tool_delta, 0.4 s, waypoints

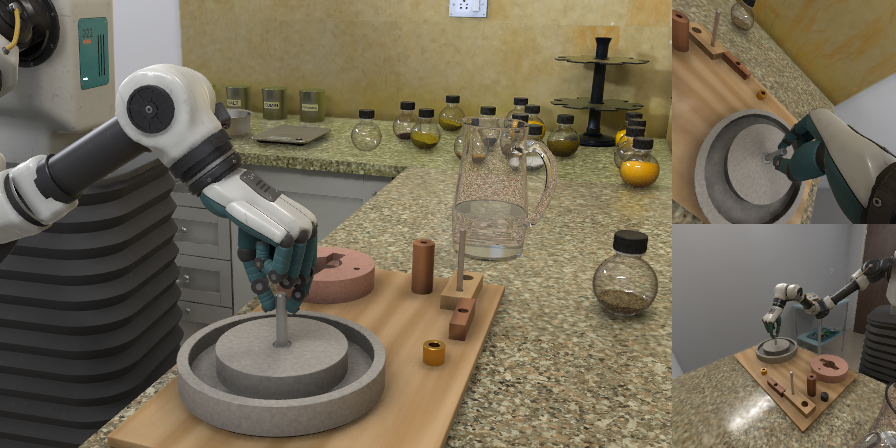R -54 299 702, 1 100 -1, 99 -1 -17, 1, tips 15 36 124, 16 60 126, 6 45 63, -10 43 56, -22 42 51. Base. Camera 404, 0 30 95, 100 -1 0

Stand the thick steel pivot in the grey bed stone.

R500500500501501500506t500496500i499504500m500500502r500499502l501500500 B500500500
